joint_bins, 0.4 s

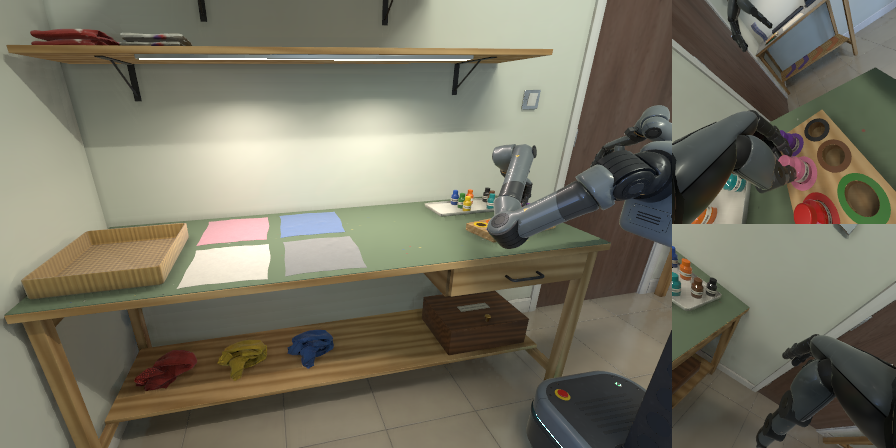R joints 29 61 -8 133 55 -100 48, 520 -249 205, 0 0 -100, 100 0 0, 96, tips 17 -13 122, 29 106 123, 6 107 125, -18 107 121. L joints 24 43 -11 123 77 -91 -22, 498 148 90, 0 -1 -100, -30 95 -1, 13, tips 17 -32 124, 25 -61 124, 6 -62 125, -14 -43 56. Torso joints 530. Base. Camera -601 1061 489, 92 -16 -36, -17 -98 -2

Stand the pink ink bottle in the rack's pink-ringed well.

128 128 128 128 128 128 128 255 128 128 128 128 128 128 128 128 128 128 128 128 125 127 126 127 125 131 125 0 128 128 128 128 128 128 128 128 128 128 128 128 128 128 128 128
